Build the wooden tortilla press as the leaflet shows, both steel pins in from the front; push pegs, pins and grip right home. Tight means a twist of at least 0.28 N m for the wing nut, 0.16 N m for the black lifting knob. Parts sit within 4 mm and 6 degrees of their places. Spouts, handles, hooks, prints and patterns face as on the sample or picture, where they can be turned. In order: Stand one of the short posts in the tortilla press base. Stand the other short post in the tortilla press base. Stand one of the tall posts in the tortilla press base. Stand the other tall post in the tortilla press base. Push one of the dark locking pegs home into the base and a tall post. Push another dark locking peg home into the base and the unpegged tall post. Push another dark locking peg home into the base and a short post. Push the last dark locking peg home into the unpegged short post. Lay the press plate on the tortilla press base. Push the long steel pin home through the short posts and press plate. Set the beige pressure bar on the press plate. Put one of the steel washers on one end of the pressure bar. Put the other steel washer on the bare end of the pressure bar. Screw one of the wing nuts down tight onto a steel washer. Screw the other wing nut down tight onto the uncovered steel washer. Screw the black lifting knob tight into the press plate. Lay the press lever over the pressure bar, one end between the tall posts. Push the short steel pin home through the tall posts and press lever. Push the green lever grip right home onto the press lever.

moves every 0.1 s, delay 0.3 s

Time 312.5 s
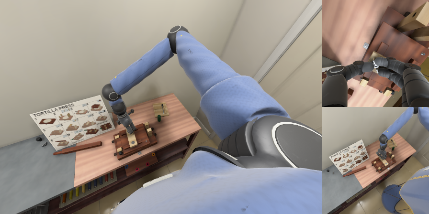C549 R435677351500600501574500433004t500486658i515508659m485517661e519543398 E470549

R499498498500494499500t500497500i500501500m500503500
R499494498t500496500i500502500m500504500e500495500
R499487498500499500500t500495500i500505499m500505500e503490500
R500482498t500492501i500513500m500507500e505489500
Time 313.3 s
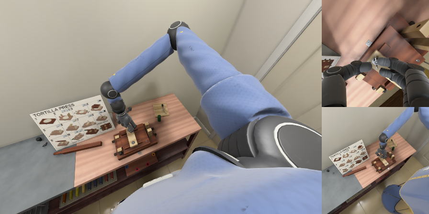C549 R435673351500600500586500450017t500479658i515516659m485522661e519539398 E470549

hold
hold
R500493498
R500488498
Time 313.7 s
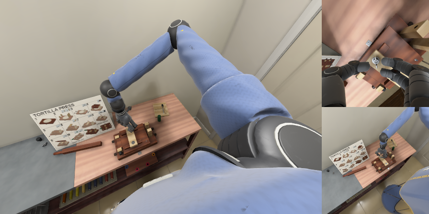C549 R435672351500600499586499450025t500475658i515523660m485523660e519538398 E470549

R500487498
R500490498
R499494499
R499497499
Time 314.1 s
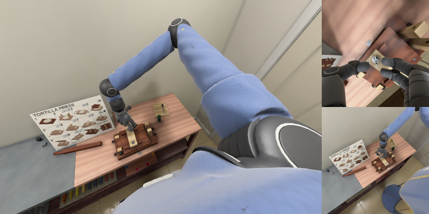C549 R435670351500600499587500450025t500475658i515523660m485523660e520536397 E470549

hold
hold
B500502500
B502508500
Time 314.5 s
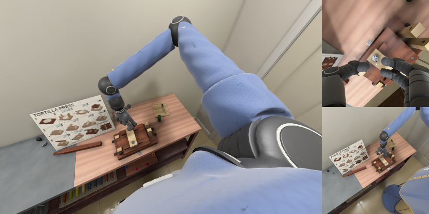C549 R435667351500600499587499450025t500475658i515523660m485523660e520535397 E470549

B503516500
B505524499
B507533499
B508540499
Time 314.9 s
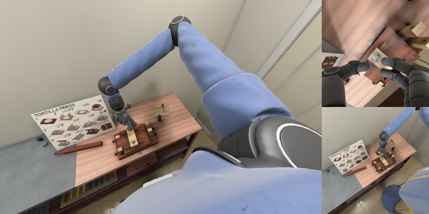C549 R434667351500600499587500450025t500475658i515523660m485523660e519535397 E470549

B509546499
B511552500
B512558500
R500499499 B512562499
